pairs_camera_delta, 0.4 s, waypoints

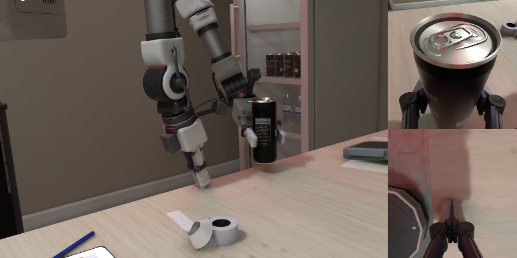R 18 103 901, 32 87 37, 55 15 -82, 0. L 157 19 940, 23 55 -80, -97 11 -21, 50. Camera 311, -6 -97 -21

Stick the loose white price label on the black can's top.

R: position x=+0 y=-4 z=+0 rotation rx=+0.0 ry=-0.1 rz=+0.2 grip=+7 | L: position x=+0 y=+0 z=+0 grip=-8
